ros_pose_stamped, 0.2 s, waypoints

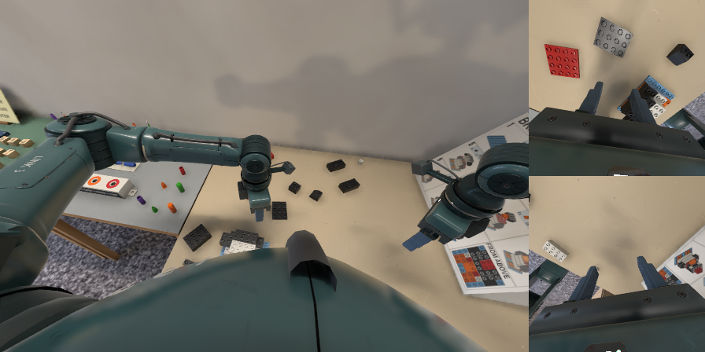R 342 -290 151, 1 0 -100, 76 -65 1, 70. L 384 81 78, -1 1 -100, -94 -35 1, 49. Base. Head 10 50. Camera 105 13 561, 63 11 -77, 17 -99 0
right_pose: {position: {x: 0.3418, y: -0.2898, z: 0.1507}, orientation: {x: 0.909, y: 0.417, z: 0.002, w: 0.003}}
right_gripper: {position: 0.0699}
left_pose: {position: {x: 0.3839, y: 0.0813, z: 0.0784}, orientation: {x: 0.823, y: -0.569, z: -0.006, w: 0.000}}
left_gripper: {position: 0.0486}
base: {forward: 0.0000, left: 0.0000, turn_left: 0.000}
head: {pan: 0.172, tilt: 0.871}

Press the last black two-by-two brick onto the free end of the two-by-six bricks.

right_pose: {position: {x: 0.3420, y: -0.2898, z: 0.1509}, orientation: {x: 0.909, y: 0.417, z: 0.003, w: 0.002}}
left_pose: {position: {x: 0.4361, y: 0.0437, z: 0.0734}, orientation: {x: 0.907, y: -0.421, z: -0.003, w: -0.002}}
base: {forward: -0.0001, left: 0.0000, turn_left: 0.000}
